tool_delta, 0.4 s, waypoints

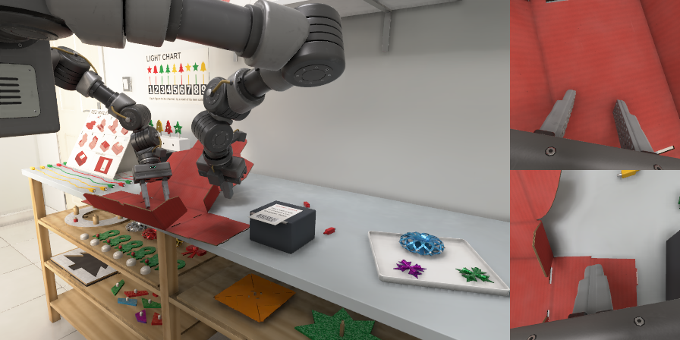R -68 257 848, 12 84 53, 92 10 -37, 0. L -298 330 988, 25 87 -43, -87 0 -50, 50. Base. Camera 1149, 0 22 97, 100 -1 0

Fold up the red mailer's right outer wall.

R529525545479477515501 L498502506500500500501 B500500500
